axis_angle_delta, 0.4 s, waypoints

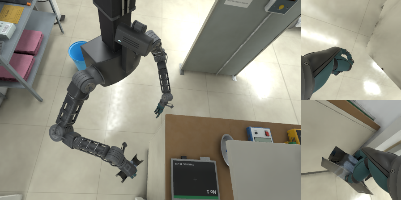R 531 -331 731, -1 1 -100, 99 15 -1, 36, tips 15 21 125, 21 72 126, 4 71 125, -12 70 122. L 348 136 422, 13 -90 -41, 7 -40 91, 0, tips 33 -78 94, 29 -110 121, 6 -40 64, -10 -37 59. Base. Camera 552 -416 1910, -21 38 -90, 68 72 15

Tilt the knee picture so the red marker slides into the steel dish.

right position: 0.0 0.0 9.7; gripper: 2.0; thumb: 0.0 0.9 -0.2; index: 0.0 -0.5 -0.1; middle: 0.0 -0.3 -0.1; ring: 0.0 0.0 0.0
left position: 0.0 0.0 9.7; thumb: -0.1 0.0 0.0; index: 0.0 0.0 0.0; middle: 0.0 0.0 0.0; ring: 0.0 0.0 0.0
base: 0.0 0.0 0.0
